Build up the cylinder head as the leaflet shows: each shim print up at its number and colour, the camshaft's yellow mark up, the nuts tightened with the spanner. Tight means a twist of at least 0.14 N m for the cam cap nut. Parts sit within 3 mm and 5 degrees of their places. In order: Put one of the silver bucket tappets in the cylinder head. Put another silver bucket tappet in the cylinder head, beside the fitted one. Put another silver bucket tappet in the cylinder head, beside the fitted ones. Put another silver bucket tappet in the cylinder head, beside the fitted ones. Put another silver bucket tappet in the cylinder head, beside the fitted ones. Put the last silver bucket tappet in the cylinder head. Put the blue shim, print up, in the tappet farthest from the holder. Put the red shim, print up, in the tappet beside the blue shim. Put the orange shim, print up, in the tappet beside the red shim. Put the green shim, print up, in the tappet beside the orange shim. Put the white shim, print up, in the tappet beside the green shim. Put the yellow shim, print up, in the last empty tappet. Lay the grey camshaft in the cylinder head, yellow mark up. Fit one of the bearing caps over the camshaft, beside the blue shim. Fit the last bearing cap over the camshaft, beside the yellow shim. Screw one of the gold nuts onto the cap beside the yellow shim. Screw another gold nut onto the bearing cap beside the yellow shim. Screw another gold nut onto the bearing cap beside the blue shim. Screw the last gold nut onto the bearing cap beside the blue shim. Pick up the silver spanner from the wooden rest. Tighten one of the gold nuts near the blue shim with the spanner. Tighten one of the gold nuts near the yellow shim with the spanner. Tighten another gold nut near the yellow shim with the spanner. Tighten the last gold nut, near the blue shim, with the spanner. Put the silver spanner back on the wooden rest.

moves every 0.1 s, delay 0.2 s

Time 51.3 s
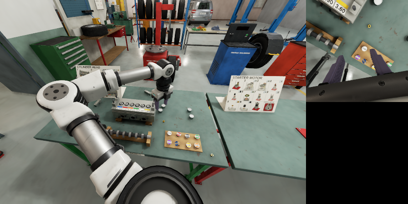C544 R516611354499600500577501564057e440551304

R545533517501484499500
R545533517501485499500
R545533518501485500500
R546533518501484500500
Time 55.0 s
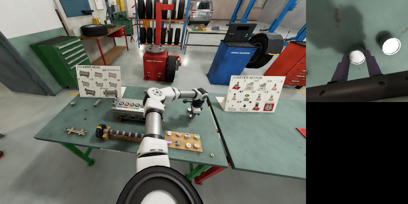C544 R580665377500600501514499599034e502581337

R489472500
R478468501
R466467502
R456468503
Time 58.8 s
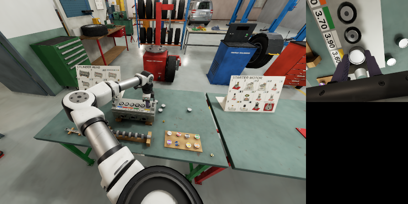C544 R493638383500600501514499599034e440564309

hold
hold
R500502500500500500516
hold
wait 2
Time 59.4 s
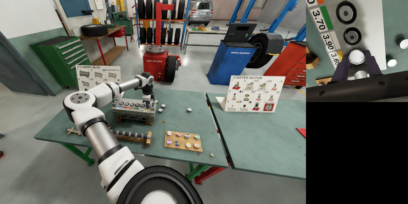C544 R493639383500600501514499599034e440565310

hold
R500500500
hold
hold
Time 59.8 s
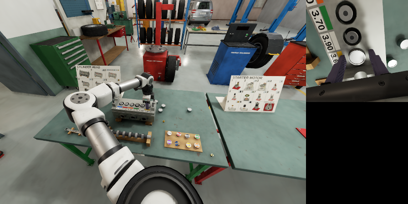C544 R493640383500600501514499599050e440565310

hold
R501492500
R502482500500500500507
R507469501
R512462502
R521461503
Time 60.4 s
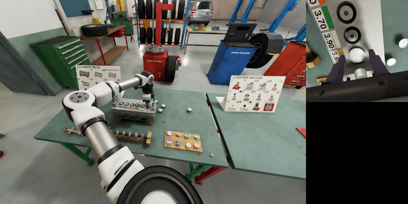C544 R494635383500600501514499599050e441562309

R530468504
R539484506
R546500507
R549514507
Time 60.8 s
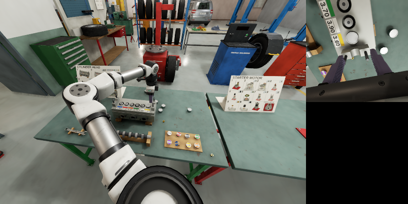C544 R504620384500600501514499599057e448556314

R550522507
R549526507
R550527507
R549527507
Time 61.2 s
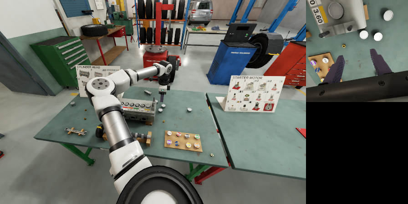C544 R521625387499600500514500599057e458559322

R549527507
R549527508
R550527507
R550527507
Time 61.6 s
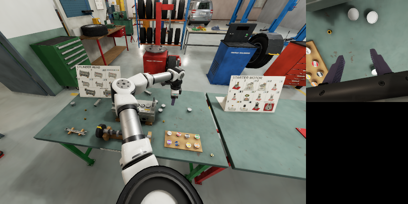C544 R542636389499600500514500599057e473565330

R549526507
R547526507
R544525507
R535520505
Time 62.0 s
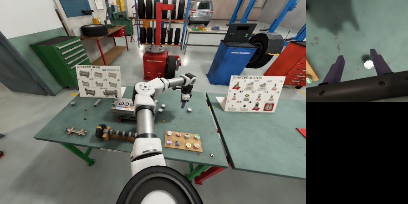C544 R563648392500600500514500599057e493574336

R524515503
R511508502
hold
hold
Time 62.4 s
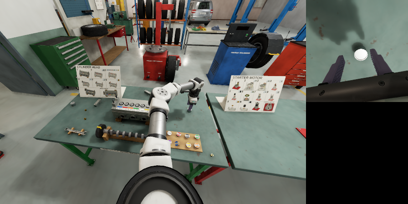C544 R578657394499600500514500599057e509581336

hold
R503504501500500500492
R505509502
R506514502
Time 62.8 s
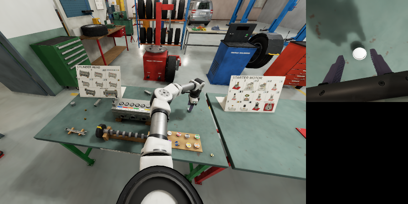C544 R579657394500600501514499599057e511581336

R505516502501501500500
R503514501
R501510501
R500505500
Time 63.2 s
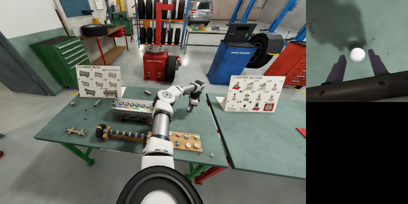C544 R581663395500600501515499599049e514585336

hold
hold
hold
R500500500500500500460
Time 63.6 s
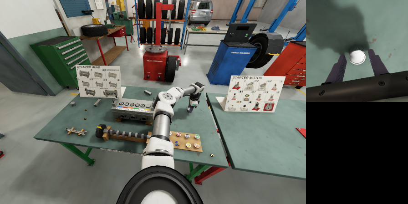C544 R581665395500600501515499599049e514586336

R500500500500500500460
R500500500500500500460
hold
R500500500500500500460
hold
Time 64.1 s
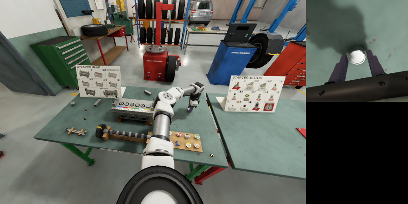C544 R581665395500600501515499599035e514586336

R500496500
R500490500
R497481500
R492473499
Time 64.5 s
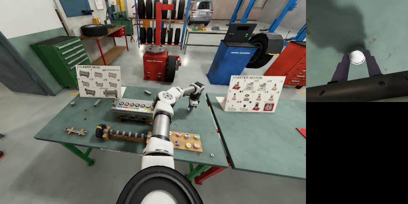C544 R581663395500600501515499599034e514585336

R482468498
R472467496
R462469496499499500500
R456470495
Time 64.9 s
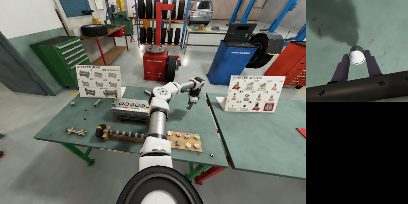C544 R574651394500600502515498599034e504577337

R453471495
R452471494
R452471494
R452472494
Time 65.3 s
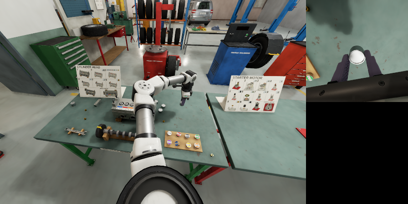C544 R555639392500600502514499599034e485568334

R452472494
R452471494
R452471495
R453471495499500500500
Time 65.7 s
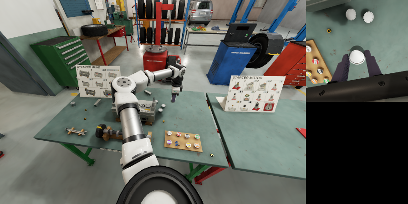C544 R538628390500600501514499599034e472563329

R452474495
R451478494
R449485494e471489477
R449494494
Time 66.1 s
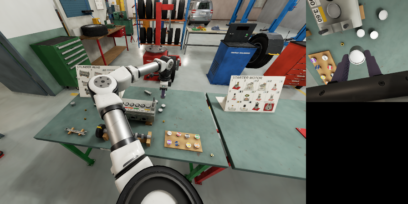C544 R515616388500600501515499599034e455555319

R451507494
R454520495
R459529496
R466533496
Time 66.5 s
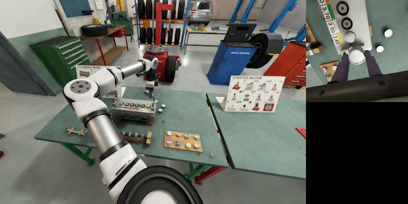C544 R497617386500600501514499599034e446554312

R475530497
R484523498
R492514499
hold
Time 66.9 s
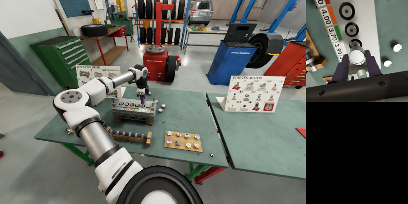C544 R484629385500600500515500599034e438561306

hold
hold
hold
R500504500
R500507500
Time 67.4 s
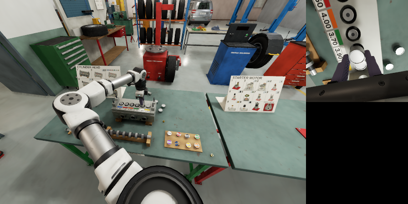C544 R483632385499600501515500599034e437562306

R501508500
R501505500501500500500
R500505500
R499506499
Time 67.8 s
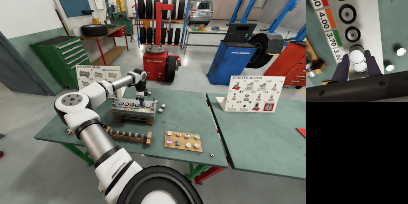C544 R483634385500600501514499599034e437563306

R500509500
R500510500
R500509500
R500506500
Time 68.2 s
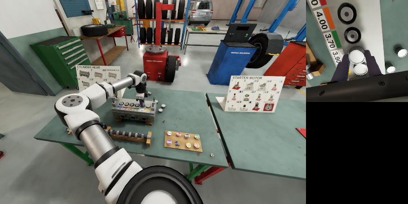C544 R483638385500600501514499599034e437565306

R500503500
hold
hold
R500501500500500500516
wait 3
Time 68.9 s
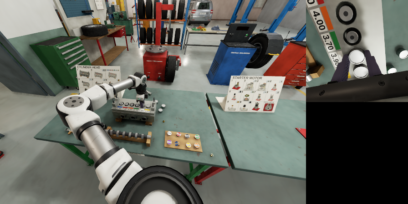C544 R483640385500600502514499599034e437566306

R500501500
hold
hold
hold
R501493501500499500500
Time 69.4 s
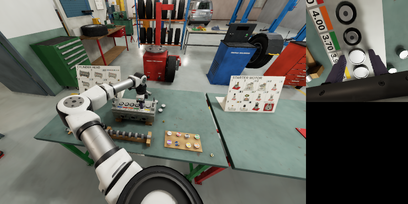C544 R483640385500600502514499599050e437566306

R504485502500498500507
R511476506500496500500
R519472510500494500500
R527468515499491500500
R533468518500488500500
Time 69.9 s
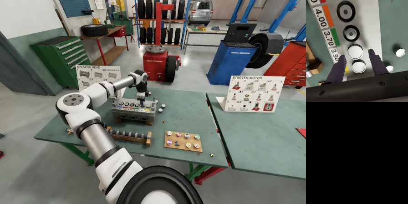C544 R486633386500600502510498599053e440562309

R536474520500487500500
R537483521500487500500
R536500520500487500500
R533517518500488500500
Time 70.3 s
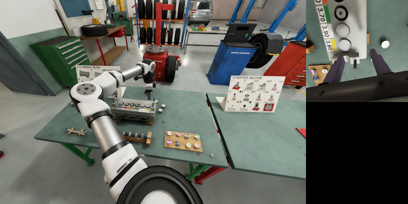C544 R499621394499600501493499600057e452558318

R527532515500490500500
R524541513501491500500
R521547512501492500500
R521547512501493500500
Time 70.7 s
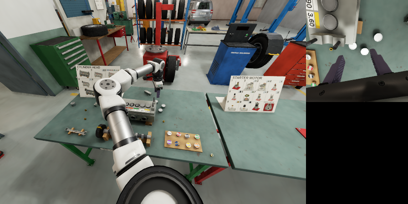C544 R511627400499600500479500598057e461562324

R519546511500493500500
R518542510500494500500
R514534508501495500500
R509524505501497500500
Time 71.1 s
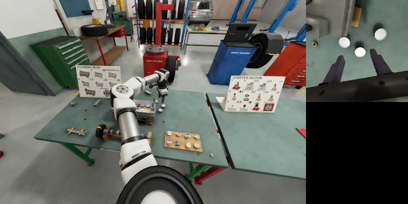C544 R521649405499600500467500594057e472575331

R504512503
hold
R500500500
hold
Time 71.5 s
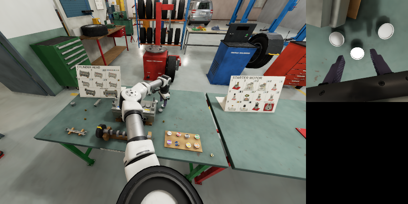C544 R524657407499600501463499593057e476579332

R501501500500499500492
R502505500
R504510500
R504514501
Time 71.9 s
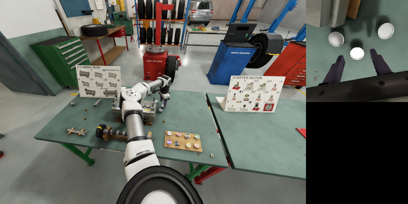C544 R525657407499600501463499593057e476579332

R504516501
R502514500
R501510500
hold
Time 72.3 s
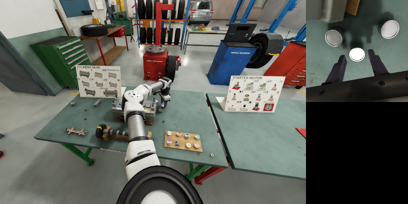C544 R526663407499600501463499593049e478583333

R500501500
hold
hold
R500500500501500500460
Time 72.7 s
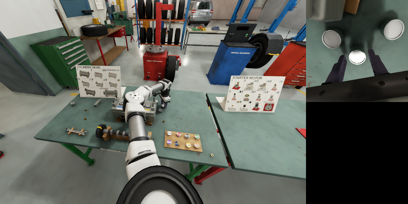C544 R526665407499600501463499593049e478584333

R500500500501500500460
R500500500500500500460
hold
R500500500500500500460
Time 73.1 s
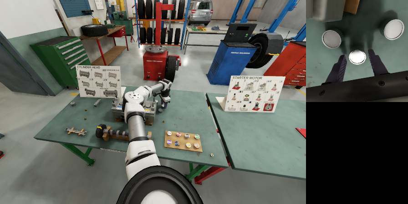C544 R526665407499600501463498593045e478583333

R500500500500500500466
R500499500
R500493500
R499485500
R497474499500501500500
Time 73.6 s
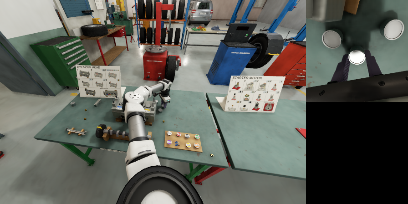C544 R526665407499600501463499593034e478583333

R493467497500502499500
R487460495500504500500
R482456492500505500500
R478452491499506500500
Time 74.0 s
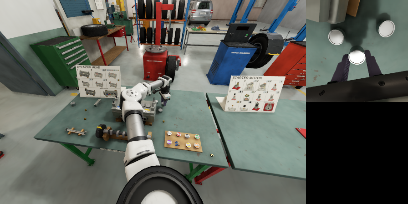C544 R525656407500600502464498593034e475578332

R475452490499507500500
R474452490499508500500
R473454489500508500500
R469462487500508500500
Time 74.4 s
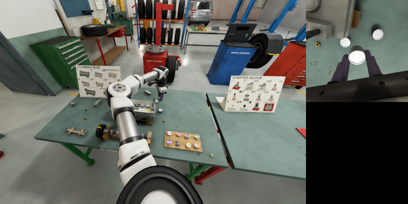C544 R516637403500600502472498596034e465567327

R465472486500510500500
R459488484499512500500
R455502482499513499500
R453513480500513499500
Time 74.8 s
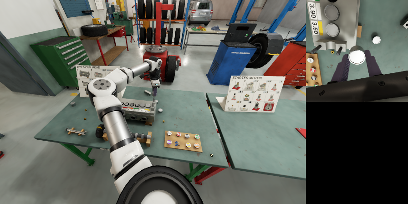C544 R503621398500600502485498599034e455558320

R453518481500513500500
R457520483500512500500
R464520485500510500500
R476517490500507500500
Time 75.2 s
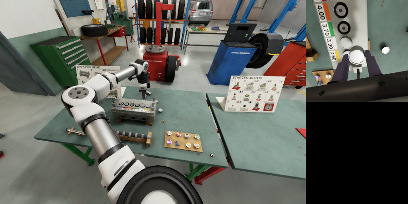C544 R484624391501600502504498600034e441560309

R486513494
R494507498499502500500
R498503499
R500500500500500500500
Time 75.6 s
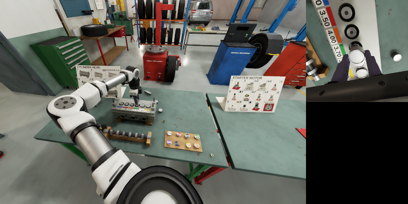C544 R473632386501600502514498599034e434564303

hold
R500500500
R500504500500499501500
R500507500500499502500
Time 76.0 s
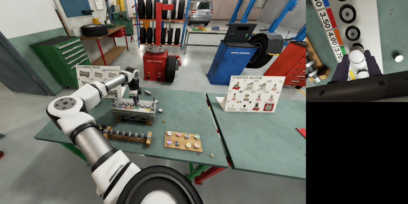C544 R472632386501600501515498599034e434564303

R500507500
R500505500
R500505500
R500507500
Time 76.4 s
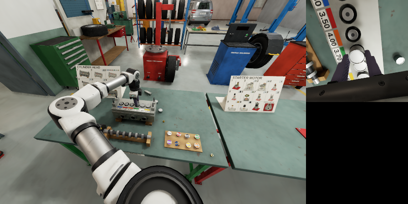C544 R472634386499600501514499599034e434565303

R500508500
R500509500
R500509500
R500507500
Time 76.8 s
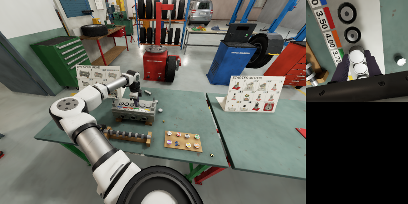C544 R472637386499600501514499599034e434566303

R500504500
hold
hold
R499501500500500500516
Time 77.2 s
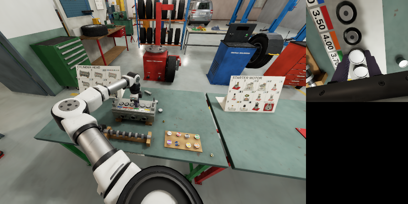C544 R472640386499600502514499599034e434567304

hold
hold
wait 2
R501500500
hold
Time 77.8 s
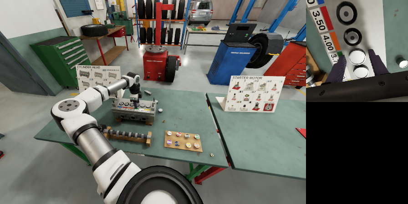C544 R472640386499600502514499599050e434567303

hold
hold
R501494500500498500500
R502487500500495500507
R506482501500488500500
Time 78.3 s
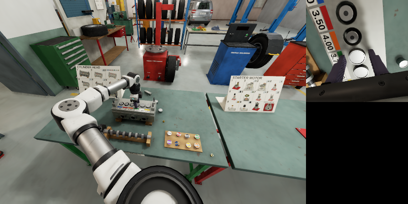C544 R472640386499600502514499599050e434567304

R510480502500481500500
R514481503500473501500
R516482503499467500500
R518483503499464500500
